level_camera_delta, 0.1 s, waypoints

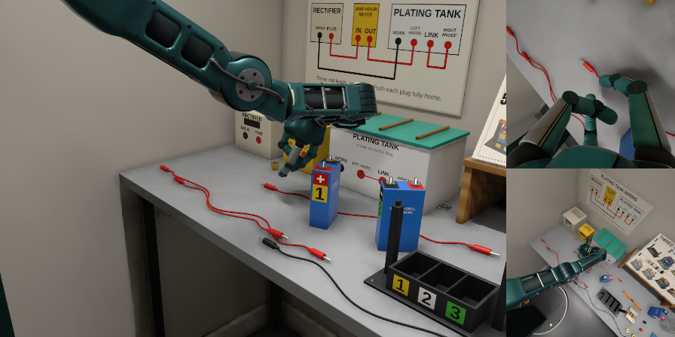R 72 363 983, -37 88 30, 70 47 -54, 35, tips 0 29 106, 21 12 152, -20 12 153. Base. Camera 437, 0 35 94, 100 0 0

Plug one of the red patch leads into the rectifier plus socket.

R500520500500500499501t500500500i501501500m501500500 B501500500
